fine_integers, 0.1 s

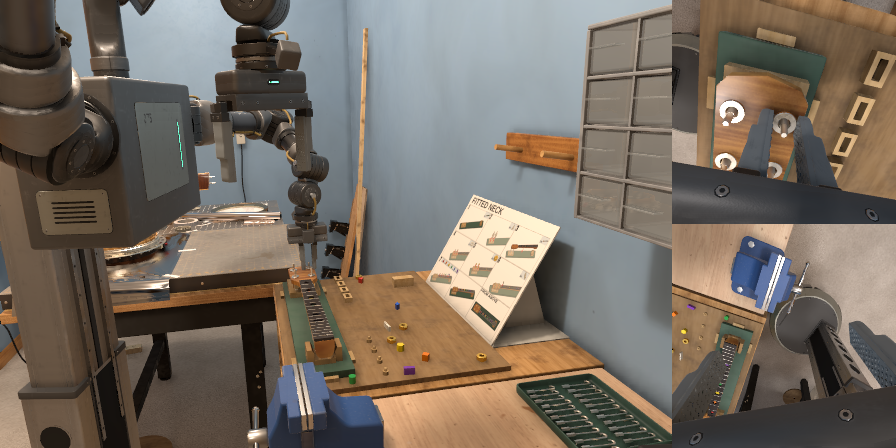R 381 -280 1342, 0 0 -100, -70 -72 0, 110. L 345 421 973, 0 0 -100, 98 21 0, 20. Base. Camera 502 -921 1417, -5 97 -23, 100 4 -4
38128,-27961,134232,29096,-11833,-30,11000,34499,42126,97263,19686,24465,34,1986,0,0,0

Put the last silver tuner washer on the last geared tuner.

38121,-27978,134230,29097,-11833,-29,11000,34494,42112,97286,19677,24451,34,3486,9,0,-3
